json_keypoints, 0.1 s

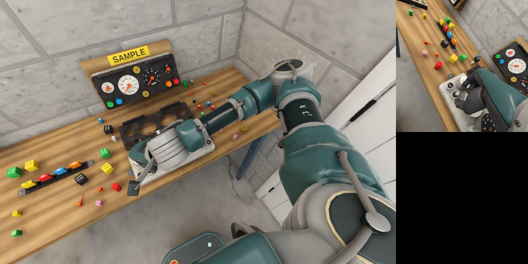R 390 15 75, 0 0 -100, 83 56 0, 11, tips 15 28 124, 15 65 125, 7 44 74, -10 40 66, -21 39 60. Base. Camera 119 -34 599, 52 -24 -82, -43 -90 0
{"arm": {"points": [390.5, 15.1, 194.7, 377.6, 6.1, 74.7, 403.4, 23.4, 74.6], "thumb": [14.6, 28.4, 124.1], "index": [15.2, 65.1, 125.2], "middle": [6.5, 43.9, 73.9], "ring": [-10.0, 40.0, 66.2], "little": [-20.9, 39.4, 59.6]}, "base": [0.0, 0.0, 0.000]}

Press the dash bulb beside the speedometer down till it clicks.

{"arm": {"points": [384.2, 9.2, 195.8, 371.0, 0.1, 75.8, 396.9, 17.4, 75.7], "thumb": [14.7, 28.1, 124.1], "index": [15.1, 64.8, 125.1], "middle": [6.5, 44.0, 74.1], "little": [-21.4, 39.3, 58.9]}}
